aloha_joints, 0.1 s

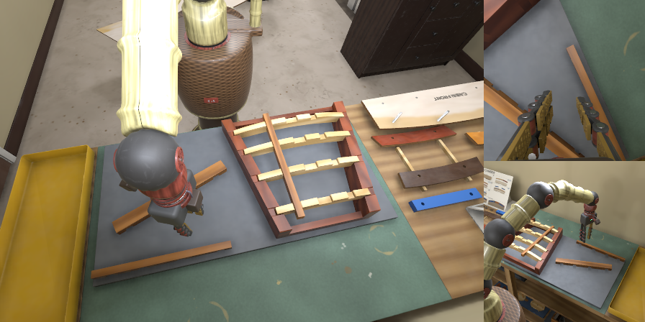R joints 1 40 18 60 1 62 -78, 775 -11 135, -1 1 -100, 97 -23 -1, 39. Torso joints 246. Base. Camera 942 99 684, -51 2 -86, 4 100 1
[0.020, 0.697, 0.308, 1.049, 0.010, 1.090, -1.362, 0.30, 0.246, 0.000, 0.000, 0.000]

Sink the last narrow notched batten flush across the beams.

[0.062, 0.788, 0.262, 0.946, 0.004, 1.142, -1.562, 0.30, 0.245, 0.000, 0.000, 0.000]
